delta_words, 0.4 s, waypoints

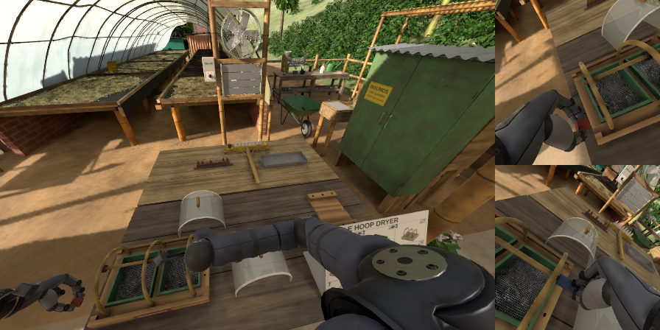R -164 626 281, -5 100 -1, -19 0 98, 0, tips 14 41 124, 23 48 125, 6 50 125, -10 41 63, -22 39 57. L -532 642 137, 32 93 -19, 24 -27 -93, 16, tips 15 -31 124, 24 -61 125, 6 -62 125, -10 -43 56, -22 -42 51. Base. Head -28 38. Camera 776, 0 62 78, 100 0 0

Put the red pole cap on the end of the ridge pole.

R right 0t501505499i500502500m500499499r500500498l500501498 L left 11 up 13 away 43 tipaway 1 ccw 4 tipright 16 close 15t500490497i500504498m499507497r500500500l500500500 B500500500
